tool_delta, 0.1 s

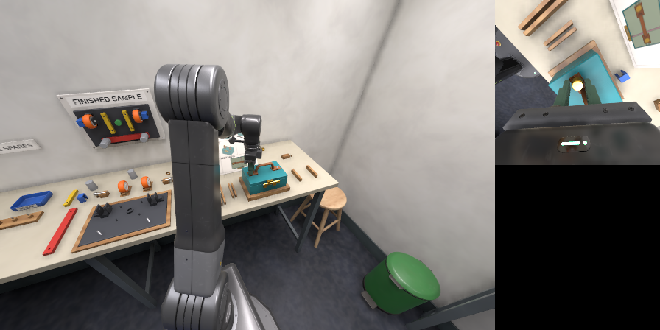R 17 490 598, 0 100 0, 17 0 99, 28. Base. Camera 613, 0 61 79, 100 0 0

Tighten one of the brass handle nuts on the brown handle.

R499500500500500444500 B500500500
